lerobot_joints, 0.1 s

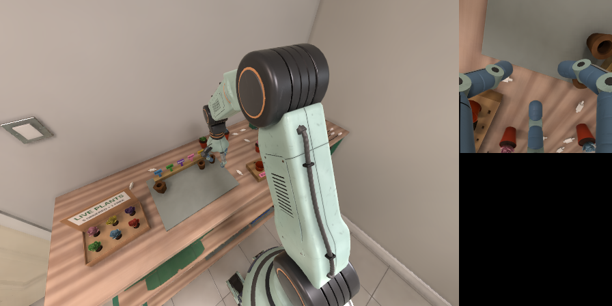R joints 7 22 103 1 48 0, 471 -59 983, 0 0 -100, 99 -13 0, 58, tips 0 -37 147, 32 18 147, -32 19 147. Torso joints 283. Base. Head -33 46. Camera 39 166 1534, 58 -38 -72, -55 -84 0
{"j1.pos": 7.0, "j2.pos": 22.0, "j3.pos": 102.6, "j4.pos": 0.9, "j5.pos": 48.3, "j6.pos": -0.3, "grip.pos": 41, "thumb_x.pos": 0.0, "thumb_y.pos": -37.1, "thumb_z.pos": 146.6, "index_x.pos": 31.9, "index_y.pos": 18.1, "index_z.pos": 146.6, "middle_x.pos": -31.8, "middle_y.pos": 18.6, "middle_z.pos": 146.5, "t1.pos": 282.9, "forward.pos": 0.0, "left.pos": 0.0, "turn_left.pos": 0.0, "pan.pos": -33.3, "tilt.pos": 46.2}

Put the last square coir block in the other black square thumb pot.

{"j1.pos": 0.8, "j2.pos": 23.3, "j3.pos": 100.2, "j4.pos": -0.2, "j5.pos": 49.4, "j6.pos": 5.1, "grip.pos": 41, "thumb_x.pos": 0.0, "thumb_y.pos": -36.7, "thumb_z.pos": 146.6, "index_x.pos": 31.4, "index_y.pos": 17.7, "index_z.pos": 146.5, "middle_x.pos": -31.9, "middle_y.pos": 18.7, "middle_z.pos": 146.5, "t1.pos": 282.9, "forward.pos": -0.1, "left.pos": 0.0, "turn_left.pos": 0.0, "pan.pos": -33.3, "tilt.pos": 46.2}
